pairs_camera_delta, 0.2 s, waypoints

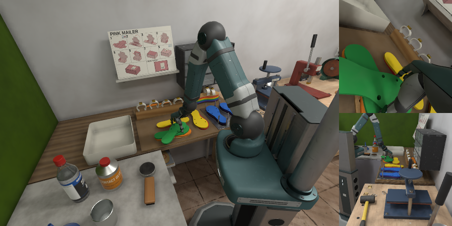R 47 89 1035, 9 83 55, -58 -40 71, 61, tips 15 -6 124, 15 96 125, 7 44 74. Base. Camera 1581, -6 -84 -54

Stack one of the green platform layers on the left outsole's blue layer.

position x=+0 y=-2 z=-1 rotation rx=+0.1 ry=-0.2 rz=+0.2 grip=-18 thumb thumb_x=+0 thumb_y=+15 thumb_z=+2 index index_x=+0 index_y=-13 index_z=+1 middle middle_x=+0 middle_y=+0 middle_z=-5 | base forward=+0 left=+0 turn_left=+0.0
